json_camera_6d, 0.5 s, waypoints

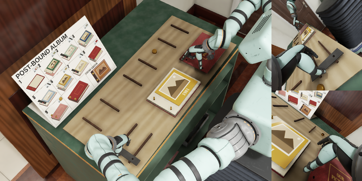R 257 -126 1462, -8 71 70, -80 -47 38, 57, tips 13 -8 104, 13 87 105, 6 36 62. L -50 234 1264, 7 57 82, -61 67 -41, 27, tips 12 -12 105, 13 -67 105, 5 -36 62. Base. Camera 1226, -6 -56 -82
{"right": {"position": [0.257, -0.126, 1.462], "rotation": [-0.597, 0.525, -0.607, -0.798, -0.466, 0.382], "gripper": 0.057, "thumb": [0.013, -0.008, 0.104], "index": [0.013, 0.087, 0.105], "middle": [0.006, 0.036, 0.062]}, "left": {"position": [-0.050, 0.234, 1.264], "rotation": [0.787, 0.475, -0.393, -0.613, 0.673, -0.414], "gripper": 0.027, "thumb": [0.012, -0.012, 0.105], "index": [0.013, -0.067, 0.105], "middle": [0.005, -0.036, 0.062]}, "base": [0.000, 0.000, 0.000]}

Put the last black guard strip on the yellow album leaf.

{"right": {"position": [0.257, -0.126, 1.462], "rotation": [-0.597, 0.525, -0.607, -0.798, -0.465, 0.382], "gripper": 0.057, "thumb": [0.013, -0.008, 0.104], "index": [0.013, 0.087, 0.105], "middle": [0.006, 0.036, 0.062]}, "left": {"position": [-0.048, 0.253, 1.291], "rotation": [0.792, 0.473, -0.386, -0.607, 0.677, -0.417], "gripper": 0.027, "thumb": [0.012, -0.012, 0.105], "index": [0.013, -0.067, 0.105], "middle": [0.005, -0.037, 0.062]}, "base": [0.000, 0.000, 0.000]}
